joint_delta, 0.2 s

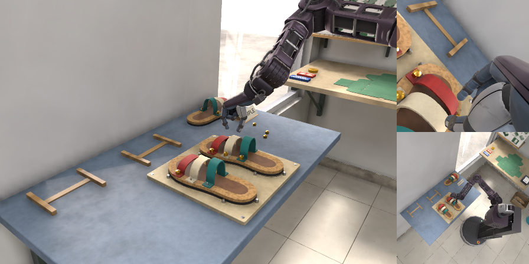R joints 99 42 -123 110 46 -70 105, 526 -185 94, 0 -6 -100, 93 -37 2, 13, tips 12 22 104, 13 57 105, 5 37 62, -8 34 55, -18 33 50. Torso joints 720. Base. Camera 521 714 513, 10 -89 -44, -99 -12 2

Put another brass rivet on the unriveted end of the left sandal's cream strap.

R504613464582427517463499t501500500i500500500m500500500r500499500l500500500 B500500500
